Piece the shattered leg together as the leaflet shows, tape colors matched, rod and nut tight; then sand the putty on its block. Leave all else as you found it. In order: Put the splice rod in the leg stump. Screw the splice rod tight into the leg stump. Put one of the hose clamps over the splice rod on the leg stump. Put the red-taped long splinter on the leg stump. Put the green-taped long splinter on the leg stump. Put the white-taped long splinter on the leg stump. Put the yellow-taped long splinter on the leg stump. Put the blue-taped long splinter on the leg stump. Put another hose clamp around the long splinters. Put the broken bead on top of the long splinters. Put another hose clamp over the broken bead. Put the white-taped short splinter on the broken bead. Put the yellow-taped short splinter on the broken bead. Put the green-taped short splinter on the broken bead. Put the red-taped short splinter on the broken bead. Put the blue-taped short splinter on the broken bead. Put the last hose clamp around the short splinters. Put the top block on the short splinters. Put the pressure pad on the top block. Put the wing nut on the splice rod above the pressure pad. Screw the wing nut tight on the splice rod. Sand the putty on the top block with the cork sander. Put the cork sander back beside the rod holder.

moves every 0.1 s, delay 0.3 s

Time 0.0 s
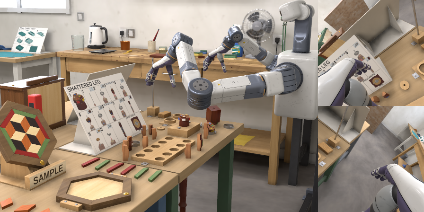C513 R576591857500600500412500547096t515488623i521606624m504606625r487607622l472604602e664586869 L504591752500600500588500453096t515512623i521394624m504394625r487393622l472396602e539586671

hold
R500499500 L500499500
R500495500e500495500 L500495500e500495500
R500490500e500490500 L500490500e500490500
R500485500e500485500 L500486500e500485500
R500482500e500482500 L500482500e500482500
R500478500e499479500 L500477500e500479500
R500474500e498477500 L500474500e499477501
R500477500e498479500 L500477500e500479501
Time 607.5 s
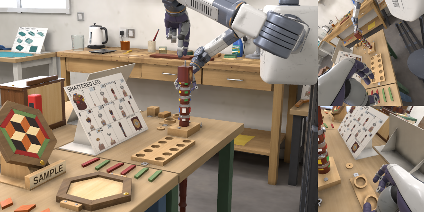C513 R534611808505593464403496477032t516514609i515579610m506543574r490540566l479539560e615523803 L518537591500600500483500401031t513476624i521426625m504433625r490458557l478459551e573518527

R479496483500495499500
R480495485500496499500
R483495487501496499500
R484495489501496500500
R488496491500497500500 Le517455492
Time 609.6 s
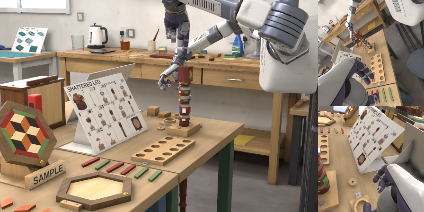C513 R515607793514593465407500463032t516514609i515579610m506543574r490540566l479539560e596523799 L518537591500600500483500401031t513476624i521426625m504433625r490458557l478459551e576513528

R500474500e502476500 L500474500e499477501
R500475500e502477500 L501475500e499478501
R500478500e501479500 L500478500e500479500
R500480500e500479500 L500480500e500479500
R500480500e500479500 L500480500e500479500
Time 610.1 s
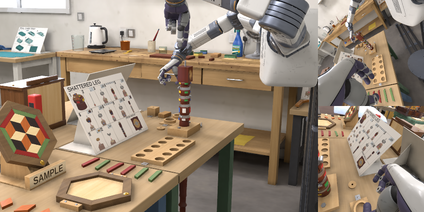C513 R515599793514593465407500463032t516514609i515579610m506543574r490540566l479539560e597516799 L518529591500600500483500401031t513476624i521426625m504433625r490458557l478459551e576506528

R500479500e500478500 L500479500e500479500
R500481500e499479500 L500481500e500480500
R500488500e498484500 L500488500e501484499
Re498492500
R500500500
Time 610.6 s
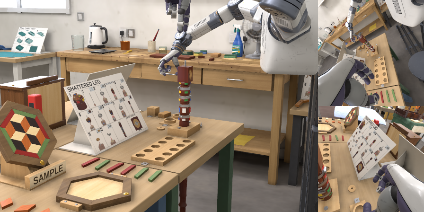C513 R515588793514593465407500463032t516514609i515579610m506543574r490540566l479539560e597505799 L518517591500600500483500401031t513476624i521426625m504433625r490458557l478459551e576494528

hold
hold
hold
hold
R501499501
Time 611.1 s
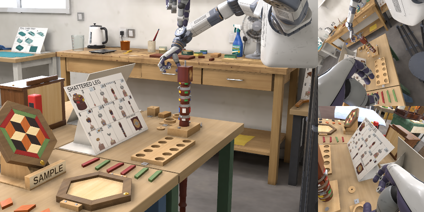C513 R515585793514593465407500463032t516514609i515579610m506543574r490540566l479539560e596501799 L518514591500600500484500401031t513476624i521426625m504433625r490458557l478459551e576490528

R502498505501501500500
R505496510502502501500
R509494516502503501500
R514493521503504501500
R517493525504505501500
R520494525503506502500e527499504
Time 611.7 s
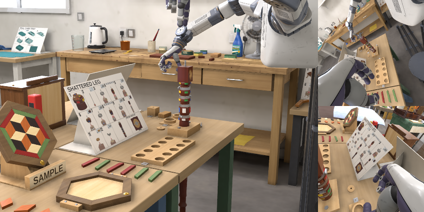C513 R516584795513593466407500464032t516514609i515579610m506543574r490540566l479539560e598501800 L517514591500600500483500401031t513476624i521426625m504433625r490458557l478459551e576490528

R522496525503506502500
R524499524502506502500
R524504521501506502500
R522508516501506502500
R519512510500506502500
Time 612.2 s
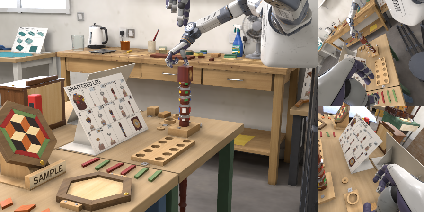C513 R525581808507595470404499473032t516514609i515579610m506543574r490540566l479539560e611501802 L518514591500600500484500401031t513476624i521426625m504433625r490458557l478459551e576490528

R514516503499505503500
R508519496498504503500e519530497 Le500499500
R501520489497502503500e513535496
R493521481496501504500e509541494
R488522476496500505500e504540493
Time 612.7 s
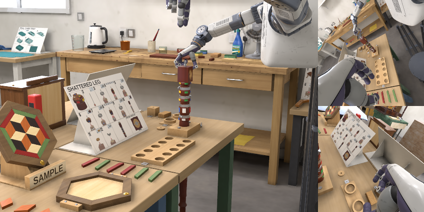C513 R535586815500595470402495483032t516514609i515579610m506543574r490540566l479539560e626512803 L518514592500600500484500401031t513476624i521426625m504433625r490458557l478459551e576490528

R483517474497499505500e500535492
R479514471497498504500e494533492
R477510470498497504500
R478507472498497504500
R479505474498497504500
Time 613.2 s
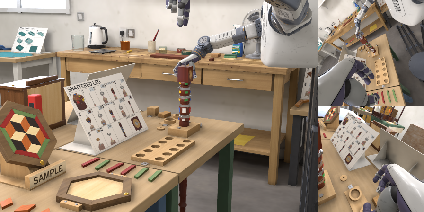C513 R530597803492593464402486485032t516514609i515579610m506543574r490540566l479539560e629535799 L518514592500600500483500401031t513476624i521426625m504433625r490458557l478459551e576490528

R482503479499497504500
R487501484499498503500
R492500490500499502500
R496500495500499501500
hold
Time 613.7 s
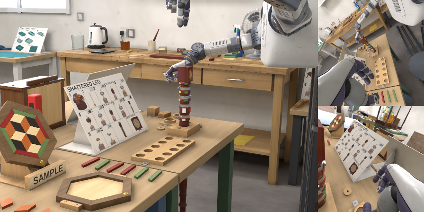C513 R520600791489591461404480480032t516514609i515579610m506543574r490540566l479539560e624543796 L518514591500600500483500401031t513476624i521426625m504433625r490458557l478459551e576490528

hold
hold
R494498505500500499500 L500507500
R485496511500499498500 L500515500e499510498
R473496518501498497500 L500525500e501516496
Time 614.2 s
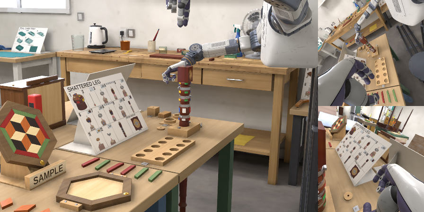C513 R518600788488591461405478479032t516514609i515579610m506543574r490540566l479539560e623545795 L518514591500600500483500401031t513476624i521426625m504433625r490458557l478459551e576490528

R464500519501497496500 L499531500
R466515505501495494500 L499532500
R474531487502495493500 L500529500
R486541474502495493500 L501524500
R496542468502496495500 L502519500500500500500
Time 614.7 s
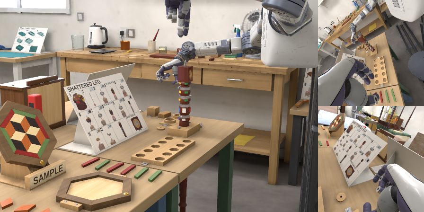C513 R508599794492592461405482476032t516514609i515579610m506543574r490540566l479539560e609549793 L518523592500600500483500401031t513476624i521426625m504433625r490458557l478459551e576495527

R502543465502497496500 L501514500
R502543465502497496500 L501509501
R501540468501497496500 L500504501
R501536471501497496500 L499502500
R501533474501497497500
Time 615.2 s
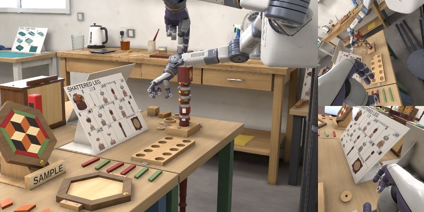C513 R502618782506593463406493468032t516514609i515579610m506543574r490540566l479539560e596558784 L518535592500600500483500401031t513476624i521426625m504433625r490458557l478459551e578499526

R501529480501498498500
R501524487
R501520493501500499500
R500515497
R499510499
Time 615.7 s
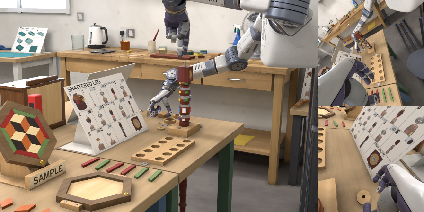C513 R503637768513593465407499463032t516514609i515579610m506543574r490540566l479539560e591565776 L518536592500600500483500401031t513476624i521426625m504433625r490458557l478459551e578500526

R500505500
hold
R500500500
hold
hold
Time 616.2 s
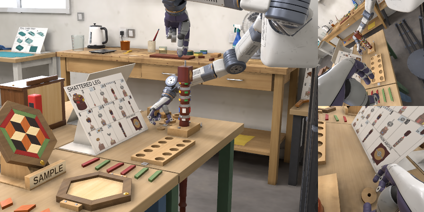C513 R503644766514593465407500463032t516514609i515579610m506543574r490540566l479539560e589568773 L518536592500600500483500401031t513476624i521426625m504433625r490458557l478459551e578500526

R500504500t500502500i500498500 L500500500
R500509499t500505499i500495499m500500498r500500499l500501498
R500510499t500502500i500498500m501500500r500499500l500500499
R500508500t500505499i500496499m500500498r500500498l500500498
R500507501t501507499i501493498m500500497r500500497l501500497
R500507500t501507498
